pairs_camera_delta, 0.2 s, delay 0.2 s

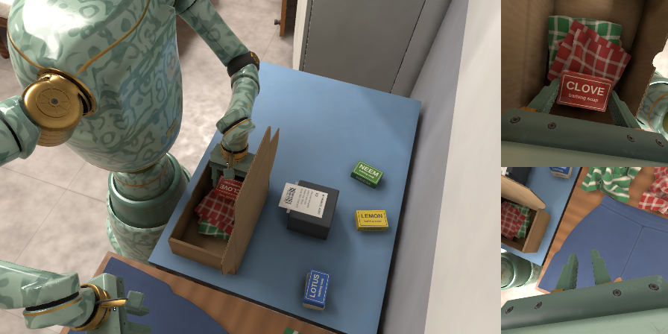R -194 276 781, 41 43 81, 25 80 -55, 24. L -51 53 1161, -8 71 70, -94 -29 19, 78. Base. Camera 1063, 0 -56 -83

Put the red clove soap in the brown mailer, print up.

R: position x=+0 y=+0 z=+0 | L: position x=+0 y=+5 z=+8 grip=-3 | base forward=+0 left=+0 turn_left=+0.0
